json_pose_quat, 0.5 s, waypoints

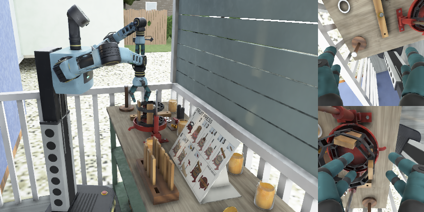R 423 -41 250, 1 0 -100, -94 -34 -1, 57, tips 19 -37 131, 19 37 131, -19 36 131, -19 -36 131. L 386 339 436, 0 0 -100, 0 -100 0, 112, tips 19 66 131, 19 -66 131, -19 -66 131, -19 66 131. Base. Camera 573 -1519 742, -2 94 -34, 100 3 2
{"right": {"position": [0.423, -0.041, 0.250], "rotation": [0.003, -0.819, 0.574, -0.002], "gripper": 0.057, "thumb": [0.019, -0.037, 0.131], "index": [0.019, 0.037, 0.131], "middle": [-0.019, 0.036, 0.131], "ring": [-0.019, -0.036, 0.131]}, "left": {"position": [0.386, 0.339, 0.436], "rotation": [0.002, 1.000, 0.001, 0.000], "gripper": 0.112, "thumb": [0.019, 0.066, 0.131], "index": [0.019, -0.066, 0.131], "middle": [-0.019, -0.066, 0.131], "ring": [-0.019, 0.066, 0.131]}, "base": [0.000, 0.000, 0.000]}

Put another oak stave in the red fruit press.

{"right": {"position": [0.461, -0.240, 0.246], "rotation": [0.001, -0.819, 0.574, 0.000], "thumb": [0.019, -0.036, 0.131], "ring": [-0.019, -0.036, 0.130]}, "left": {"position": [0.386, 0.337, 0.437], "rotation": [0.001, 1.000, 0.001, 0.000]}}
